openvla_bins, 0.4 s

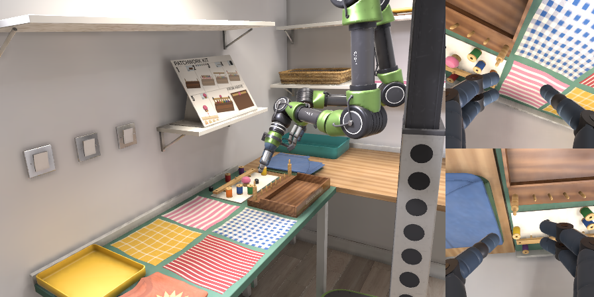R 345 -38 1685, -21 86 46, -58 27 -77, 50, tips 0 -34 145, 12 33 147, -12 33 147. L 157 65 1398, -27 83 49, -30 41 -86, 50, tips 0 34 145, 12 -33 146, -12 -33 146. Base. Camera 670, -6 -96 -28

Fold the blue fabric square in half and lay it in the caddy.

126 128 122 134 110 119 101 128 128 128 128 128 128 128 128 128 129 127 129 123 146 139 102 128 128 128 128 128 128 128 128 128 128 128 128
